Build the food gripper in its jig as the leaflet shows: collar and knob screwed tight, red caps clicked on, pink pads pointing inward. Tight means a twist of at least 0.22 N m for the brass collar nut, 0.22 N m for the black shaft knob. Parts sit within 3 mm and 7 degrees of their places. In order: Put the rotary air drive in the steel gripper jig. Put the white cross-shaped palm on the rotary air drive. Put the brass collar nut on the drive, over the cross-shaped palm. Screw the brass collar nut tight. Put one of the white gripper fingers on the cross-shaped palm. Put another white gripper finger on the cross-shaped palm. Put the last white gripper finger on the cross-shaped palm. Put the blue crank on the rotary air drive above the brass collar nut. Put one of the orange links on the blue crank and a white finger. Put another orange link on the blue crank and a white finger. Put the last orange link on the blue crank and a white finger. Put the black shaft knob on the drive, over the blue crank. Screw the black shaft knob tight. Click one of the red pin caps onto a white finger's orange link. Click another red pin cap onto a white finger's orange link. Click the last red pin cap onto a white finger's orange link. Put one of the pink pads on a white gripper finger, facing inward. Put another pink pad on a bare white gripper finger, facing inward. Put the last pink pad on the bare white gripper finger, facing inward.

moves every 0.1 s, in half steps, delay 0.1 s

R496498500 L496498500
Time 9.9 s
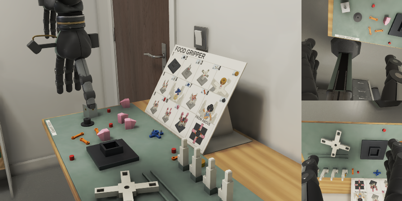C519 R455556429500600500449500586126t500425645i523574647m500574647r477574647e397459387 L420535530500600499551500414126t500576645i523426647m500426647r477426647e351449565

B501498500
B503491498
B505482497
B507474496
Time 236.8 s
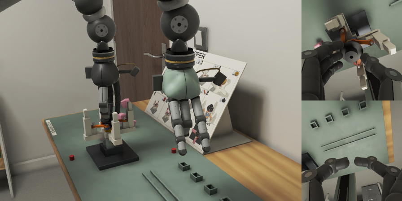C519 R512576411499600500517500401008t500487629i523603629m500512631r477601630e485480347 L465583468500600499504499400033t500526645i523476646m500475647r477475647e426464515

L497500501500388500500
L496500503500388500500
L497498501500388500500e506522511
L497498501500386500500
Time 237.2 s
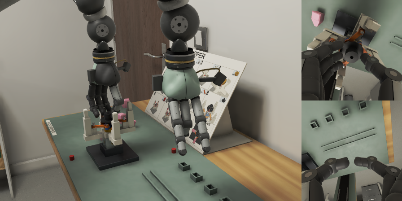C519 R512576411499600500517500401008t500487629i523603629m500512631r477601630e485480347 L465583468500600499577499436033t500526645i523476646m500475647r477475647e427470520

L497498501502388501500
L497500501502388501500
L496500500500388500500
L496498500500388500500e504520511
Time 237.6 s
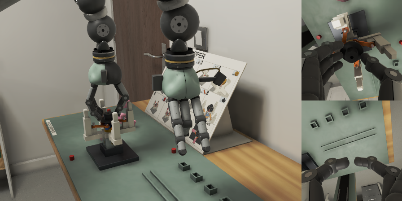C519 R512576411499600500517500401008t500487629i523603629m500512631r477601630e485480347 L465583468500600499599500517033t500526645i523476646m500475647r477475647e428475523

L497498501500390500500
L497500501500388500500
L497500501500388500500
L497498501500388500500e504520506
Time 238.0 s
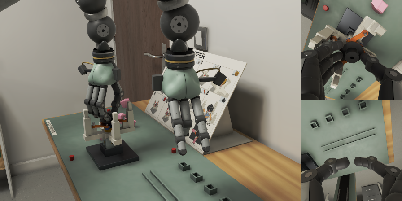C519 R512576411499600500517500401008t500487629i523603629m500512631r477601630e485480347 L465583468500600499552501586033t500526645i523476646m500475647r477475647e429480526

L497498501500386500500
L496498500500390500500e502506501
L497500501500388500500e502498496
L497498501500386500500
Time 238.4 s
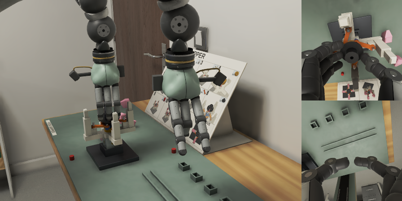C519 R512576411499600500517500401008t500487629i523603629m500512631r477601630e485480347 L465583468500600499471501596033t500526645i523476646m500475647r477475647e429484527

L497500501500388500500e501500498
L497502501500388500500
L496502500500402500500t500497500i500503500m500504500r500504500e503514504
L493502501500424500500t500495500i500504500m500505500r500506500
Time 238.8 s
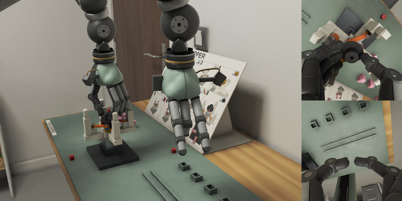C519 R512576411499600500517500401008t500487629i523603629m500512631r477601630e485480347 L465583468500600499408500539033t500526645i523476646m500475647r477475647e430484527

L493500501500450500500m500505500
L496500500500476500500t500495500i500504500m500502500r500506500
Lt500495501i500504501m500500499
L495498502500502500500t500499500i500501500m500501499r500501499
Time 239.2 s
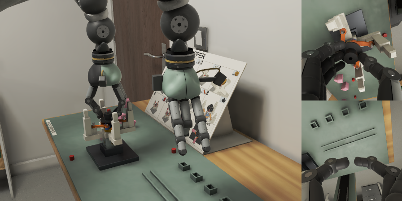C519 R512576411499600500517500401008t500487629i523603629m500512631r477601630e485480347 L465584468500600499400500499026t500522645i523480646m500478647r477481647e430487528

L496498503500518500500t500494498i500502500m500505499r500503499
L496498503501538498500t500486493i500506497m500510497r500507497
L497498501501564498500t500481491i500508496m500513496r500510496e499484493
L499498502500592500500t500484492i500507497r500508497
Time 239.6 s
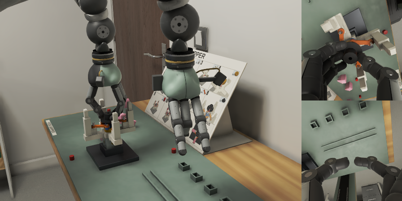C519 R512576411499600500517500401008t500487629i523603629m500512631r477601630e485480347 L465584468500600499401500513023t500518644i523483646m500477647r477485646e430486528

L499498502500608500500t500486494i500505499m500515496r500505499e498476490
L499498502500612500500t500488496m500517496
L499498502500612500500t500489496i500501500e497476488
L499498502500612500500t500490496
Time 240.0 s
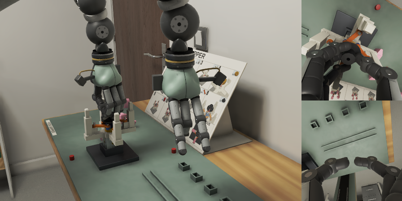C519 R512576411499600500517500401008t500487629i523603629m500512631r477601630e485480347 L465584468500600500438501578020t500514642i523490643m500476647r477493643e429481526

L499498502500614500500t500491497i500499500m500515496
L500498500500614500500t500494498i500498501m500513496r500498501e498472481
L498498499500612500500t500496499i500497502m500512497
L498498499500612500500t500497499i500497502r500497502
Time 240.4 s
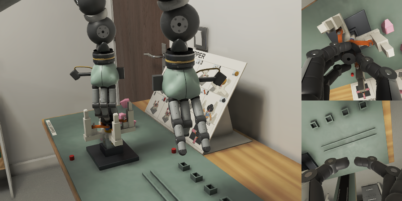C519 R512576411499600500517500401008t500487629i523603629m500512631r477601630e485480347 L465584469500600499518501598020t500515643i523490643m500477647r477493643e428475523

L498500499500612500500t500497499i500497501m500510497r500497501e499478479
L498500499500612500500t500497499m500509498r500497501
L496498498500612500500t500498500i500497501m500508498r500497501
L496498498500612500500e498476477
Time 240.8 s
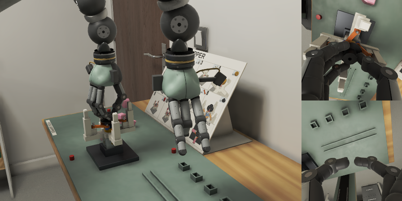C519 R512576411499600500517500401008t500487629i523603629m500512631r477601630e485480347 L466584468500600499586501551021t500517644i523487645m500478647r477490645e428470519

L496498498501614498500t500496499
L498498499501612498500t500496499
L496498498500612500500t500497499m500506498r500499500e498476472
L496498500500612500500i500499500m500505498
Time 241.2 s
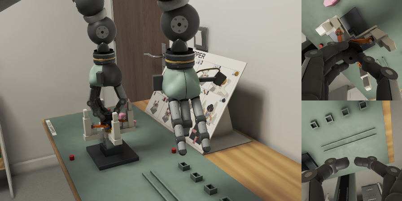C519 R512576411499600500517500401008t500487629i523603629m500512631r477601630e485480347 L466584468500600500595500469021t500518645i523485646m500480647r477488646e427465514

L496498500500614500500t500498499m500505499r500499500
L496498498500610500500e498494490
L496498500498610499500t500497499
L495498502498612499500t500496499m500506498e499502502
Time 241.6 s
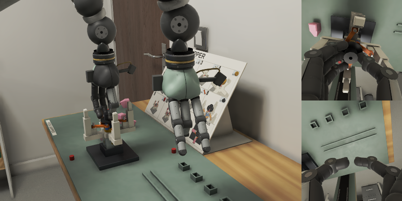C519 R512576411499600500517500401008t500487629i523603629m500512631r477601630e485480347 L465584467500600500539500408022t500519645i523484646m500479647r477487646e426461509

L497498501500614500500t500495499i500501500r500501500e504504502
L497500501500614500500e505506504
L497500501501614498500
L495498502501614498500t500496499
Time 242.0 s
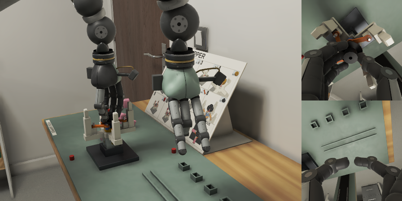C519 R512576411499600500517500401008t500487629i523603629m500512631r477601630e485480347 L465584468500600499456499410021t500518645i523484646m500479647r477488646e426460510

L495498502500602500500t500498499i500499500r500499500
L497498501500576500500
L499498502500548500500t500499499m500505499
L497498501500522500500
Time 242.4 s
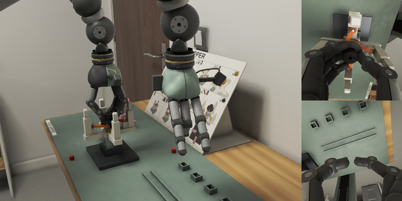C519 R512576411499600500517500401008t500487629i523603629m500512631r477601630e485480347 L465584468500600499407500463021t500518645i523484646m500479647r477487646e425457505

Lt500496499m500505499
Lt500493498i500502500m500506499r500501500
Lt500492497m500507498r500502499
Lt500497499i500501500m500504499r500501500
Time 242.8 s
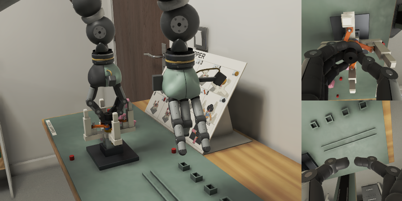C519 R512576411499600500517500401008t500487629i523603629m500512631r477601630e485480347 L465584468500600500404500472021t500518645i523484646m500479647r477487646e424456505

L497498501500504500500t500501500i500499500m500501500r500499500
Lt500502500i500498500m500499500
L499496502500498500500t500502500i500497500r500498500
L499496502498484499500t500502500m500499499r500498500
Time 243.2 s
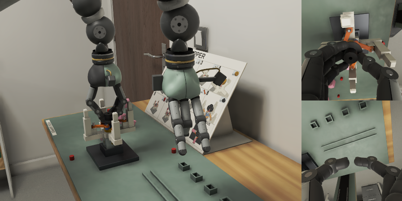C519 R512576411499600500517500401008t500487629i523603629m500512631r477601630e485480347 L465584468500600500404500473024t500520645i523484646m500478648r477487646e424456504

L499496502498462499500t500502500i500497500m500499500r500497500
L499498502500436500500t500505500i500495500m500495500r500494500
L499498502500410500500t500506500i500494501r500491501
L497498501500392500500t500504500m500498500r500492501e507522523
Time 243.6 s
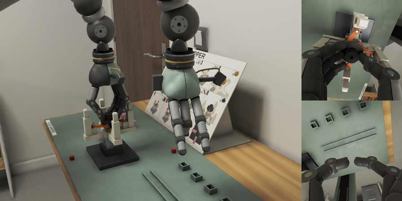C519 R512576411499600500517500401008t500487629i523603629m500512631r477601630e485480347 L465583468500600499420500440029t500523645i523480646m500476647r477483646e425458507

L497498501500386500500r500494501
L496498500500388500500i500498500
L495498502500390500500m500501499
L496500503500388500500e509524519
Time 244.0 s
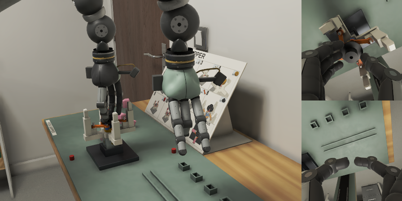C519 R512576411499600500517500401008t500487629i523603629m500512631r477601630e485480347 L465583468500600499492499400033t500526645i523476647m500474647r477476647e426463513

L497500501500388500500
L498498499500386500500
L497498501500388500500
L497500501500386500500e506526516
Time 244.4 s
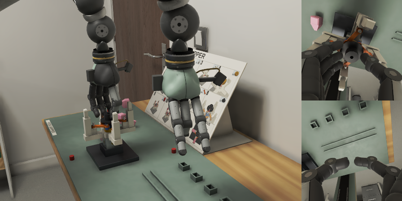C519 R512576411499600500517500401008t500487629i523603629m500512631r477601630e485480347 L465583468500600499570499428033t500526645i523476647m500475646r477476647e427468518

L497500501500386500500
L496498500500388500500
L497498501500388500500
L497500501500388500500e506524510
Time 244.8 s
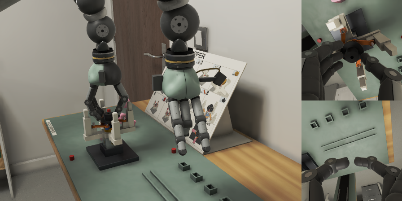C519 R512576411499600500517500401008t500487629i523603629m500512631r477601630e485480347 L465583468500600499600500506033t500526645i523476647m500475646r477476647e428474523

L497500501500386500500
L497498501500390500500
L496498500500390500500
L497498501500386500500e504520506
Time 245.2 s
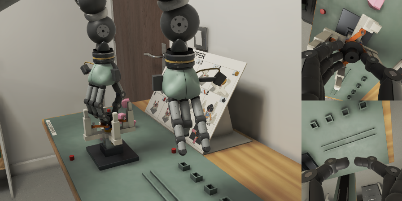C519 R512576411499600500517500401008t500487629i523603629m500512631r477601630e485480347 L465583468500600499561501579033t500526645i523476647m500475646r477476647e429480526

L497500501500388500500
L496500500500388500500e505520504
L496498500500388500500e502500496
L497498501500388500500
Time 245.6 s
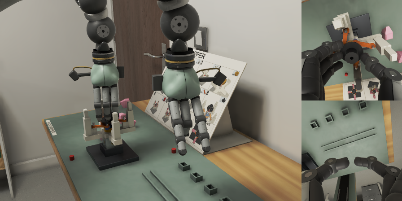C519 R512576411499600500517500401008t500487629i523603629m500512631r477601630e485480347 L465583468500600499480501598033t500526645i523476647m500475646r477476647e430484527

L497498501500386500500e502506501
L497500501500388500500e501496498
L497502501500390500500
L496502500500400500500t500496500i500504500m500503500r500504500e503516504
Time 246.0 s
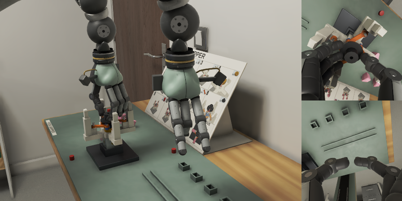C519 R512576411499600500517500401008t500487629i523603629m500512631r477601630e485480347 L465583468500600499413500550033t500526645i523476647m500475646r477476647e430484527

L495502502501422498500t500494500i500505500m500504500r500505500
L495500502501450498500i500505500m500504500r500505500
L494500499498474499500t500494500i500505500m500504500r500505500
Lt500497499i500501500m500501500r500502500
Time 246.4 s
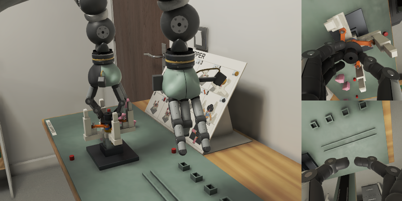C519 R512576411499600500517500401008t500487629i523603629m500512631r477601630e485480347 L465584468500600499400500500025t500521645i523480647m500478647r477480647e430487528

L497498501500502500500t500488495i500506498m500506498r500506498
L497498501500518500500t500480491i500509496m500512496r500509496
L496500503500540500500t500481491i500509496r500509496
L496498503500566500500t500483493i500507498m500515496r500507498
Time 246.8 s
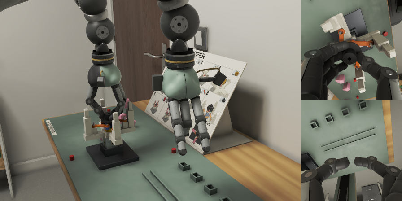C519 R512576411499600500517500401008t500487629i523603629m500512631r477601630e485480347 L465584468500600499400500508021t500515643i523487644m500477647r477487644e430487528

L499498502500590500500t500487495m500517496e499476488
L499498502500606500500t500490496m500518495r500501500
L499498502500614500500t500491497i500500501m500516496r500500501
L499498502500612500500t500493498i500498501m500513497r500498501
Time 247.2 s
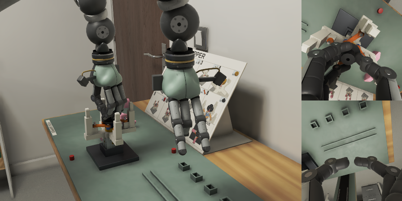C519 R512576411499600500517500401008t500487629i523603629m500512631r477601630e485480347 L465584468500600499430501571020t500514643i523492643m500476647r477492643e429483527

L499498502500612500500t500495498i500497501m500512497r500497501e499474484
L500498500500612500500t500497499i500496501m500510497r500496501
L500498500500614500500t500499500i500496502m500509498
L498498499500612500500t500499500r500497501e498476481
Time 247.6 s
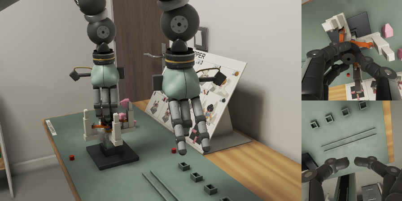C519 R512576411499600500517500401008t500487629i523603629m500512631r477601630e485480347 L465584468500600499508501600021t500516644i523489644m500476647r477489644e429477524

L498500499500610500500i500498501m500510498
L498500499500614500500t500497499
L498498499500614500500m500506499r500499501e497474479
L498498499500612500500
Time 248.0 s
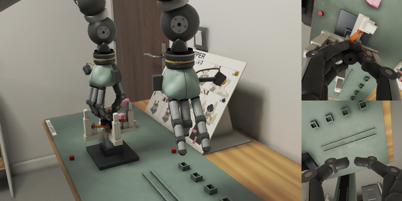C519 R512576411499600500517500401008t500487629i523603629m500512631r477601630e485480347 L466584468500600499580501560021t500518645i523486646m500479647r477487645e428472521

L498498499500612500500t500497499i500499500
L496498498498612499500e498476477
L496500498498612499500m500505498r500499500
L496500498501614498500t500497499
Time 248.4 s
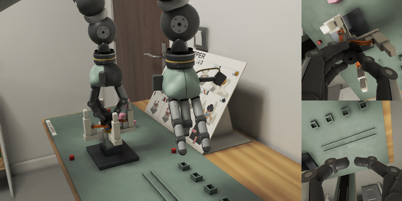C519 R512576411499600500517500401008t500487629i523603629m500512631r477601630e485480347 L466584468500600499598500480021t500518645i523486646m500479647r477486646e427466516

L496498498501614498500e496476471
L496498500500612500500
L496498500500614500500t500495499i500501500m500506499r500501500e498490486
L496498500500614500500
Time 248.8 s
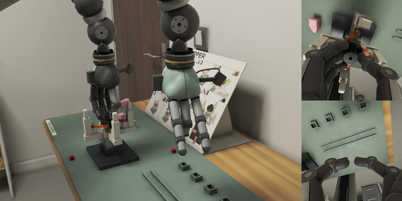C519 R512576411499600500517500401008t500487629i523603629m500512631r477601630e485480347 L465584468500600500548500412021t500518645i523485646m500479647r477485646e426461510

L495498502500612500500e500504504
L495498502500614500500
L495498502500614500500t500497499i500499500e502506505
L495498502500610500500t500498499m500505498r500499500
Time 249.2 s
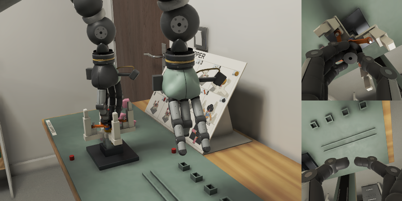C519 R512576411499600500517500401008t500487629i523603629m500512631r477601630e485480347 L465584468500600500465500406021t500518645i523486646m500479647r477486646e426460509

L496500503500610500500
L496498503500602500500t500498499m500504499
L496498503500578500500t500498499i500499500
L497498501498548499500t500497499m500504499
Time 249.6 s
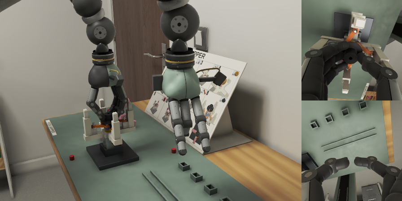C519 R512576411499600500517500401008t500487629i523603629m500512631r477601630e485480347 L465584468500600500409500458022t500519645i523485646m500479647r477485646e425458506

L497498501498520499500t500496499m500505499
L497498501500504500500i500501500r500501500
Lt500495498m500506498
hold
